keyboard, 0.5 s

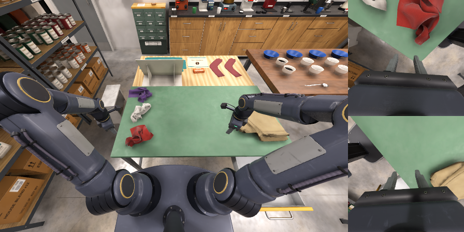R 321 590 327, 0 100 0, 47 0 88, 50. L -381 648 351, 1 100 -2, 54 -2 -84, 42. Base. Head 0 55. Camera 1591, 0 82 57, 100 0 0

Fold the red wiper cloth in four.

L> d37 f51 w37 k1 e8 x7
